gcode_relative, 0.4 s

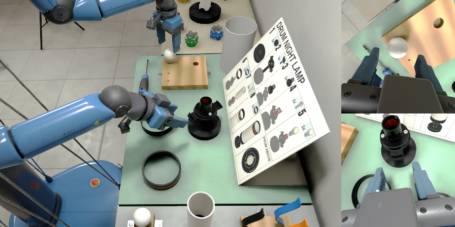R 511 48 924, 61 35 -71, 49 -87 0, 50. L 484 395 911, 0 0 -100, 71 -71 0, 66. Base. Camera 525 -444 1554, -4 62 -78, 100 1 -5

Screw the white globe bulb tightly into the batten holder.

T2 G91 G1 X0.1 Y0.0 Z-32.3
